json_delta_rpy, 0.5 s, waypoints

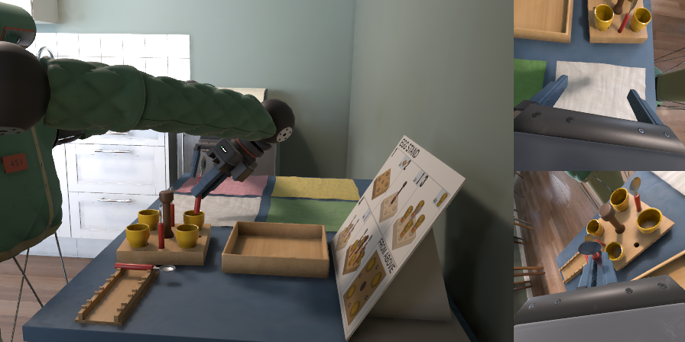R 657 -126 155, -69 -13 -71, 23 90 -38, 11. L 592 182 119, -2 -57 -82, -100 4 0, 109. Base. Camera 976 -1058 419, -20 95 -22, 98 21 2

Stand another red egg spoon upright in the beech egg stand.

{"right": {"position": {"x": -20.9, "y": 53.9, "z": -17.1}, "rotation": {"roll": 19.6, "pitch": -0.2, "yaw": 18.8}, "grip": 0.06}, "left": {"position": {"x": 0.0, "y": -0.2, "z": -0.1}}}
